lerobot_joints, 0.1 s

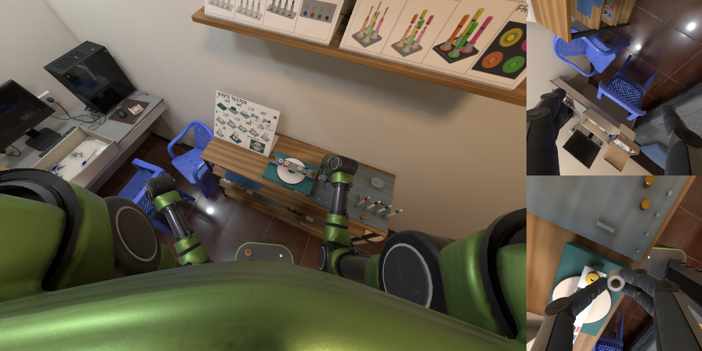R joints 9 -1 101 14 -63 159, 518 -267 169, -2 1 -100, -99 -17 2, 14, tips 0 -16 144, 12 15 146, -12 16 146. L joints 35 -17 124 -26 -106 -32, 327 461 224, 42 39 -82, -90 5 -44, 126, tips 0 75 145, 12 -74 147, -12 -74 147. Torso joints 825. Base. Camera 94 5 990, 44 4 -90, 8 -100 0
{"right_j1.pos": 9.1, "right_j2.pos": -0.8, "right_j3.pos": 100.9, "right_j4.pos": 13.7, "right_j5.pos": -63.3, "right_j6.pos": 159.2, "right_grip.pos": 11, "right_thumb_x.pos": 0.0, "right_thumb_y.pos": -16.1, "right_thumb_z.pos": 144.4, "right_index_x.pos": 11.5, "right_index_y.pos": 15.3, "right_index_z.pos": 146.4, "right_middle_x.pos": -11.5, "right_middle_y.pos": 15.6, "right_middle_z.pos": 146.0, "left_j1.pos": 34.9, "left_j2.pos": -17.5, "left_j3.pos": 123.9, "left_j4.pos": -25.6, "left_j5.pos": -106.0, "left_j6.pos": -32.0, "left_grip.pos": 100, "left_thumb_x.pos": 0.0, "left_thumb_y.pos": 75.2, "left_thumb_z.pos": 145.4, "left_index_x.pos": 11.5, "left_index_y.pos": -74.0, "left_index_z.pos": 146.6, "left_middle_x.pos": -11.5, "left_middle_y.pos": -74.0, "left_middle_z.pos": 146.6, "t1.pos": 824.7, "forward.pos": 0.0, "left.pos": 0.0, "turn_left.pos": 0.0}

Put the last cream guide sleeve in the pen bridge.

{"right_j1.pos": 1.4, "right_j2.pos": 5.8, "right_j3.pos": 92.5, "right_j4.pos": 12.6, "right_j5.pos": -62.3, "right_j6.pos": 160.5, "right_grip.pos": 0, "right_thumb_x.pos": 0.0, "right_thumb_y.pos": -5.1, "right_thumb_z.pos": 140.3, "right_index_x.pos": 11.5, "right_index_y.pos": 5.5, "right_index_z.pos": 143.1, "right_middle_x.pos": -11.5, "right_middle_y.pos": 5.3, "right_middle_z.pos": 142.2, "left_j1.pos": 34.9, "left_j2.pos": -17.5, "left_j3.pos": 124.0, "left_j4.pos": -25.6, "left_j5.pos": -106.0, "left_j6.pos": -32.0, "left_grip.pos": 100, "left_thumb_x.pos": 0.0, "left_thumb_y.pos": 75.2, "left_thumb_z.pos": 145.4, "left_index_x.pos": 11.5, "left_index_y.pos": -74.1, "left_index_z.pos": 146.5, "left_middle_x.pos": -11.5, "left_middle_y.pos": -74.1, "left_middle_z.pos": 146.5, "t1.pos": 824.6, "forward.pos": 0.1, "left.pos": 0.1, "turn_left.pos": 0.0}
